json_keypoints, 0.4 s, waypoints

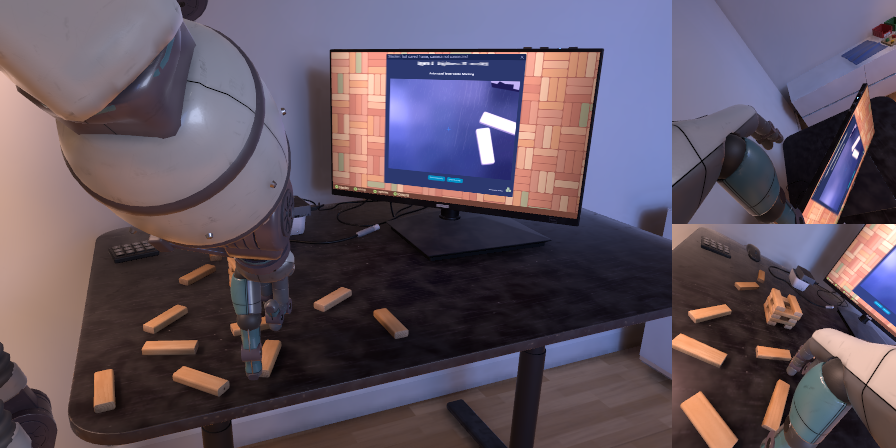R 381 -307 36, -1 0 -100, 61 79 -1, 66, tips 21 -1 153, 21 117 155, 9 55 92. L 814 32 599, 0 0 -100, -100 0 0, 119, tips 21 14 152, 30 -130 154, 6 -130 154. Camera 141 -918 424, 47 82 -32, 86 -50 -1
{"right": {"points": [382.5, -307.0, 156.2, 354.8, -341.3, 36.6, 407.3, -272.9, 35.9], "thumb": [21.1, -0.9, 153.4], "index": [20.9, 116.9, 154.7], "middle": [8.8, 54.7, 92.4]}, "left": {"points": [814.7, 32.5, 719.3, 744.7, 32.4, 599.6, 883.7, 32.2, 599.0], "thumb": [21.4, 13.5, 151.9], "index": [29.9, -129.6, 153.6], "middle": [5.8, -130.1, 154.5]}}

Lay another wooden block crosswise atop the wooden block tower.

{"right": {"points": [382.7, -306.5, 153.8, 355.4, -341.3, 34.3, 407.7, -273.0, 33.3], "thumb": [21.2, -0.9, 153.4], "index": [20.9, 117.1, 154.7], "middle": [8.8, 54.6, 91.7]}, "left": {"points": [814.5, 32.9, 719.3, 744.5, 32.8, 599.6, 883.5, 32.6, 599.0], "thumb": [21.3, 13.5, 151.9]}}
